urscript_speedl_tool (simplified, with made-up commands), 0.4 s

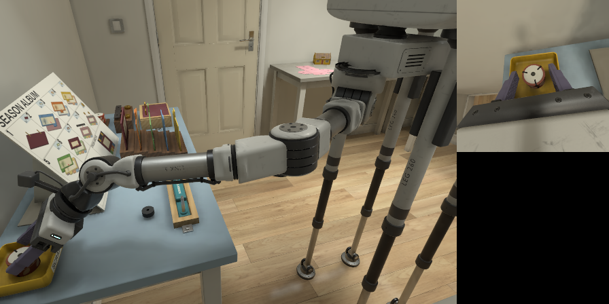R -398 415 345, -74 61 -29, -37 -1 93, 62. Base. Camera 460, 0 49 87, 100 1 0

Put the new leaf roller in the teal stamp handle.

speedl(in_tool([0.019, 0.009, -0.200, -0.07, -0.05, 0.05]), a=5)
rq_move(112)
set_base([0.000, 0.000, 0.000])
